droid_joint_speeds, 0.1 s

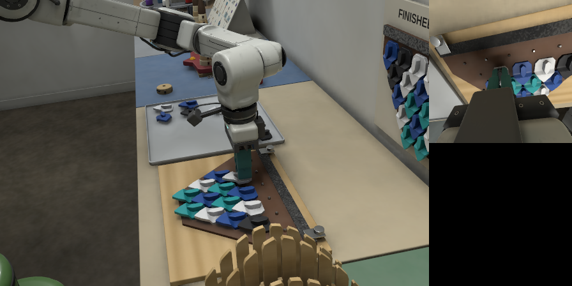R joints -24 68 90 94 -66 -91 -69, 777 -211 846, 0 0 -100, -1 -100 0, 8. Torso joints 436. Base. Camera 627 -957 1334, 11 87 -48, 98 -18 -10

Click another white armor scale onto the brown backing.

[0.00, -0.07, 0.04, -0.06, 0.07, 0.06, 0.04, 1.00, 0.000, 0.000, 0.000, 0.00]
